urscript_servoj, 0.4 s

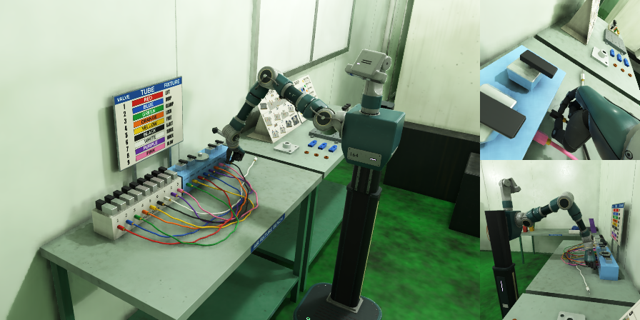R joints 30 118 -100 94 -85 48 -19, 4 -671 42, 15 -16 -98, -99 -2 -15, 2, tips 18 33 107, 19 57 108, 6 45 63, -10 43 57, -22 41 52. Torso joints 748. Base. Camera 1697 375 979, -79 -46 -42, -52 85 4
servoj([0.5260, 2.0533, -1.7457, 1.6427, -1.4854, 0.8457, -0.3292])
rq_move(248)
set_thumb([0.018, 0.033, 0.107])
set_index([0.019, 0.057, 0.108])
set_middle([0.006, 0.045, 0.063])
set_ring([-0.010, 0.043, 0.057])
set_little([-0.022, 0.041, 0.052])
set_torso([0.748])
set_base([0.000, 0.000, 0.0000])

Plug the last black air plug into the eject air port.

servoj([0.5431, 2.0216, -1.7557, 1.5477, -1.4349, 0.8564, -0.4112])
rq_move(255)
set_thumb([0.019, 0.051, 0.096])
set_index([0.022, 0.040, 0.097])
set_little([-0.021, 0.041, 0.052])
